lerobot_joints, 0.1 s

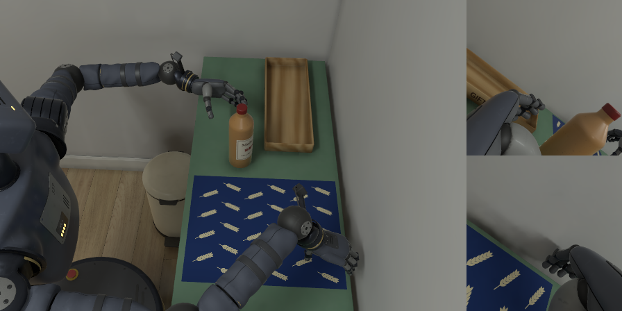R joints 78 12 -72 57 43 -73 52, 740 -85 64, 0 0 -100, 99 -13 0, 80, tips 15 -1 124, 21 94 125, 4 94 125, -12 95 122, -28 96 106. L joints -15 63 15 102 133 -30 12, 527 371 139, 34 -92 -19, -94 -34 -4, 92, tips 15 7 124, 21 -101 125, 4 -100 125, -12 -101 122, -28 -101 104. Torso joints 590. Base. Camera 454 -542 1107, 6 61 -79, 100 -9 1
{"right_j1.pos": 78.2, "right_j2.pos": 12.3, "right_j3.pos": -71.6, "right_j4.pos": 56.9, "right_j5.pos": 43.0, "right_j6.pos": -72.6, "right_j7.pos": 52.0, "right_grip.pos": 83, "right_thumb_x.pos": 15.1, "right_thumb_y.pos": -0.7, "right_thumb_z.pos": 124.2, "right_index_x.pos": 21.3, "right_index_y.pos": 94.3, "right_index_z.pos": 125.4, "right_middle_x.pos": 4.1, "right_middle_y.pos": 94.0, "right_middle_z.pos": 125.3, "right_ring_x.pos": -12.4, "right_ring_y.pos": 94.9, "right_ring_z.pos": 121.6, "right_little_x.pos": -27.7, "right_little_y.pos": 95.6, "right_little_z.pos": 106.3, "left_j1.pos": -15.0, "left_j2.pos": 63.4, "left_j3.pos": 14.8, "left_j4.pos": 102.1, "left_j5.pos": 132.6, "left_j6.pos": -30.1, "left_j7.pos": 12.5, "left_grip.pos": 96, "left_thumb_x.pos": 15.3, "left_thumb_y.pos": 6.8, "left_thumb_z.pos": 124.2, "left_index_x.pos": 21.0, "left_index_y.pos": -100.7, "left_index_z.pos": 125.3, "left_middle_x.pos": 4.0, "left_middle_y.pos": -100.4, "left_middle_z.pos": 125.3, "left_ring_x.pos": -12.4, "left_ring_y.pos": -100.8, "left_ring_z.pos": 121.6, "left_little_x.pos": -28.1, "left_little_y.pos": -100.7, "left_little_z.pos": 104.3, "t1.pos": 590.4, "forward.pos": 0.0, "left.pos": 0.0, "turn_left.pos": 0.0}

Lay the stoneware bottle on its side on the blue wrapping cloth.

{"right_j1.pos": 78.2, "right_j2.pos": 12.4, "right_j3.pos": -71.6, "right_j4.pos": 57.0, "right_j5.pos": 43.1, "right_j6.pos": -72.7, "right_j7.pos": 52.0, "right_grip.pos": 84, "right_thumb_x.pos": 15.1, "right_thumb_y.pos": -0.5, "right_thumb_z.pos": 124.1, "right_index_x.pos": 21.4, "right_index_y.pos": 94.6, "right_index_z.pos": 125.3, "right_middle_x.pos": 4.1, "right_middle_y.pos": 94.2, "right_middle_z.pos": 125.3, "right_ring_x.pos": -12.4, "right_ring_y.pos": 94.7, "right_ring_z.pos": 121.6, "right_little_x.pos": -27.7, "right_little_y.pos": 95.7, "right_little_z.pos": 106.3, "left_j1.pos": -11.5, "left_j2.pos": 55.0, "left_j3.pos": 11.2, "left_j4.pos": 100.6, "left_j5.pos": 134.3, "left_j6.pos": -29.6, "left_j7.pos": 9.3, "left_grip.pos": 96, "left_thumb_x.pos": 15.2, "left_thumb_y.pos": 7.0, "left_thumb_z.pos": 124.2, "left_index_x.pos": 21.0, "left_index_y.pos": -100.6, "left_index_z.pos": 125.3, "left_middle_x.pos": 4.0, "left_middle_y.pos": -100.5, "left_middle_z.pos": 125.3, "left_ring_x.pos": -12.5, "left_ring_y.pos": -100.6, "left_ring_z.pos": 121.6, "left_little_x.pos": -28.1, "left_little_y.pos": -101.4, "left_little_z.pos": 104.2, "t1.pos": 590.0, "forward.pos": 0.1, "left.pos": 0.0, "turn_left.pos": 0.0}
